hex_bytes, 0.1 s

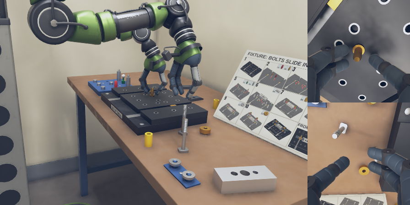R 102 240 794, 0 100 0, -61 0 79, 26, tips 0 -22 146, 12 21 146, -12 21 146. L 10 334 1109, -5 100 6, 92 7 -39, 28, tips 0 23 145, 12 -23 146, -12 -21 146. Base. Camera 413, 2 33 94, 100 -5 0

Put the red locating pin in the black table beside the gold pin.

800800800800800800C9D8008008008008008008008008008037FA7B1800800800C698008008008008008008007F3803800800800
